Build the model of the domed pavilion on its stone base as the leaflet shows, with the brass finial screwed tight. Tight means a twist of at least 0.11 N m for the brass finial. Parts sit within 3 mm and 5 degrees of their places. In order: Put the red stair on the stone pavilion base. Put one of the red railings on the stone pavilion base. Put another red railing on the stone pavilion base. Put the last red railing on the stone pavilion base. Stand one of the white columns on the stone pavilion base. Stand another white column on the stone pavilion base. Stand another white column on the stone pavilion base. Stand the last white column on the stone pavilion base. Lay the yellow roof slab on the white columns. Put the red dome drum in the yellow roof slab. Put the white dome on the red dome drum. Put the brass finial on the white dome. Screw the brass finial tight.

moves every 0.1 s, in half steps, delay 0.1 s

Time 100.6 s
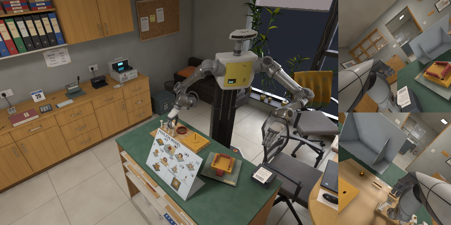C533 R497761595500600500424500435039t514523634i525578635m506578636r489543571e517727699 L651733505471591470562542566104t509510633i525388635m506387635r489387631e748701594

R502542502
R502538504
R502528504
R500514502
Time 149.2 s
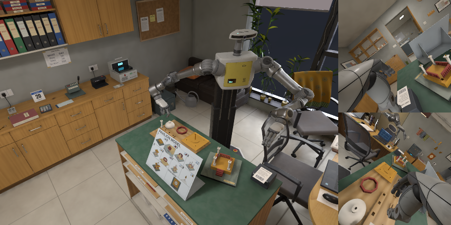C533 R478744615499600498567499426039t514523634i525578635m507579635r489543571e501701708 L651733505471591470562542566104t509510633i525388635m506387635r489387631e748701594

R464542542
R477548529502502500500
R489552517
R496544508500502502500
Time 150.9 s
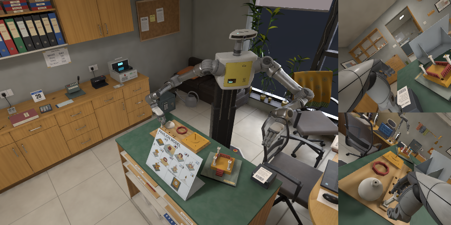C533 R469771625500600500565500424039t514523634i525578635m507579635r489543571e506710707 L651733505471591470562542566104t509510633i525388635m506387635r489387631e748701594

R502498502
hold
Rt501506501i500497501m500497501
Ri501497500m500497500
Rt502511498i501494499m500494498
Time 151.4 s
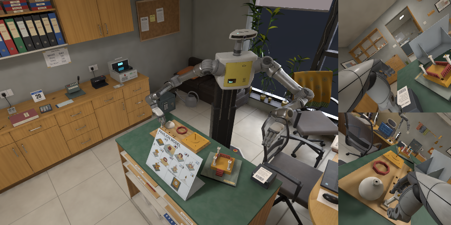C533 R469771625500600500565500424038t514524634i525578636m507578635r489543571e507710707 L651733505471591470562542566104t509510633i525388635m506387635r489387631e748701594

Rt502512498i501494499m500494498
Rt502512498i500494499m500494498
Rt502510498i499494499m500494498
Rt502510498i499494499m500494498
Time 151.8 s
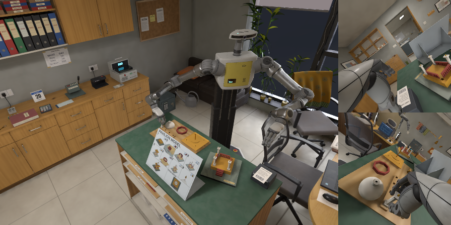C533 R469771625500600500565500424017t517538633i527571635m507571634r489543571e507710707 L651733505471591470562542566104t509510633i525388635m506387635r489387631e748701594

Rt502510497i499494498m500494497
Rt502509497i499494498m499495497
Rt502511496m499495497
Rt502512495i499494498m499495497
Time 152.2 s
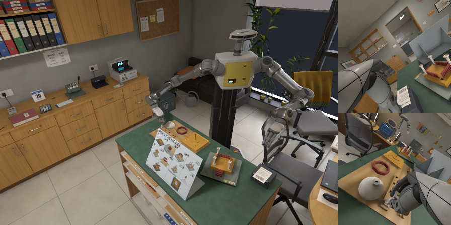C533 R469771625500600500565500424005t518545631i526566634m506566631r489543571e507710707 L651733505471591470562542566104t509510633i525388635m506387635r489387631e748701594

Rt503512494m500495497
hold
R502496502t502511495m500495498
R502486502
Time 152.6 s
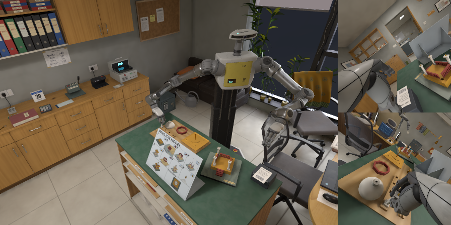C533 R469771625500600500565500424003t518546630i526566634m506566630r489543571e507710707 L651733505471591470562542566104t509510633i525388635m506387635r489387631e748701594

R502474502
R502462502
R504454502
R512444495
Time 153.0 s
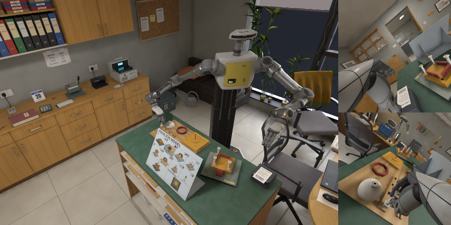C533 R469767625500600500565500424003t518546631i526566634m505565631r489543571e506708708 L651733505471591470562542566104t509510633i525388635m506387635r489387631e748701594

R519434487500498500500
R531436477500496500500
R542444466498496502500
R558454455498494502500
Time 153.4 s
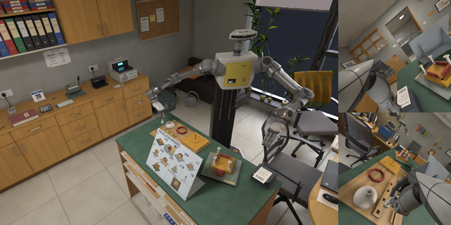C533 R473755622499600500566500425003t518546631i526566634m505565631r489543571e504704709 L651733505471591470562542566104t509510633i525388635m506387635r489387631e748701594

R570460447498492502500
R577466440496492502500e491514472
R583472436496492502500
R585476434496492500500
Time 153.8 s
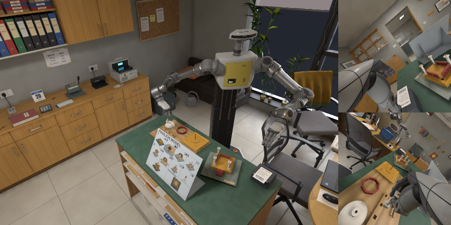C533 R486747611497600499569501428003t518546631i526566634m505565631r489543571e502704706 L651733505471591470562542566104t509510633i525388635m506387635r489387631e748701594

R585478432496490500500
R587480432496490500500
R589482432496492500500
R589484430496492500500
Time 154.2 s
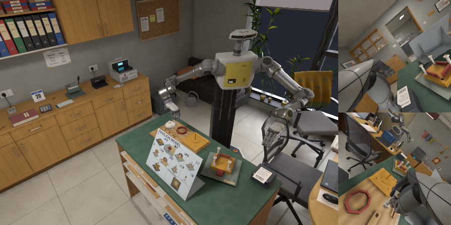C533 R503743596496600497574501432003t518546631i526566634m505565631r489543571e498706697 L651733505471591470562542566104t509510633i525388635m506387635r489387631e748701594

R587484430496490500500
R587486430496490500500e486522415
R589486430496492498500e492526410
R589488430494492498500e498526406
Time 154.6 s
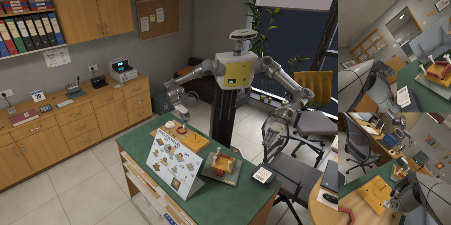C533 R520740581495600495578501437003t518546631i526566634m505565631r489543571e494709682 L651733505471591470562542566104t509510633i525388635m506387635r489387631e748701594

R589488430492490498500e502524404
R589490430492490498500e510528403
R589492432490490498500
R589494430490492498500
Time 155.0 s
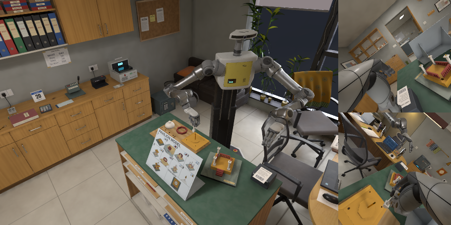C533 R538738566496600491582498442003t518546631i526566634m505565631r489543571e494714662 L651733505471591470562542566104t509510633i525388635m506387635r489387631e748701594

R589494430490492498500
R589494430490490498500
R589496430492490498500e545532400
R589498430496490496500e553530397
